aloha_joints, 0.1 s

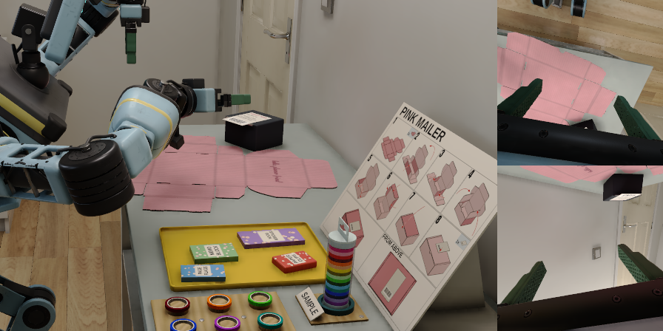R joints 145 54 -87 127 41 -37 55, 577 -80 218, 74 65 -14, -67 72 -20, 110. L joints 170 40 -79 103 133 -115 77, 390 186 263, 0 0 -100, 0 100 0, 110. Torso joints 204. Base. Camera 330 -1576 599, 19 92 -33, 98 -19 5
[2.958, 0.698, -1.375, 1.804, 2.315, -2.009, 1.337, 1.00, 2.524, 0.934, -1.511, 2.215, 0.717, -0.639, 0.958, 1.00, 0.204, 0.000, 0.000, 0.000]

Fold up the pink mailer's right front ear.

[2.958, 0.698, -1.376, 1.804, 2.315, -2.009, 1.337, 1.00, 2.526, 0.925, -1.503, 2.218, 0.904, -0.866, 1.108, 1.00, 0.204, 0.000, 0.000, 0.000]
